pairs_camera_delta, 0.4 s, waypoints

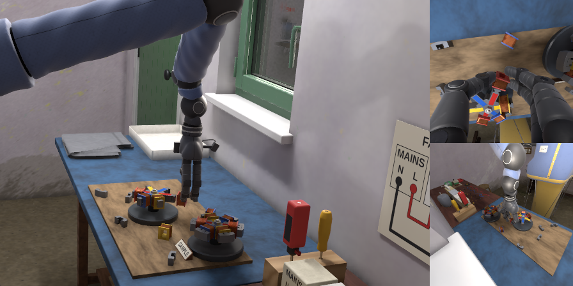R -82 147 1627, -8 97 24, 21 25 -94, 19, tips 0 -22 176, 15 15 176, -15 25 179. Base. Camera 690, 8 -96 -27

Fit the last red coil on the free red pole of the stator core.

position x=-2 y=+2 z=-1 rotation rx=-0.4 ry=-0.1 rz=+0.1 grip=-15 thumb thumb_x=+0 thumb_y=+6 thumb_z=-2 index index_x=+0 index_y=+1 index_z=+0 middle middle_x=+0 middle_y=-11 middle_z=-3 | base forward=+0 left=+0 turn_left=+0.0
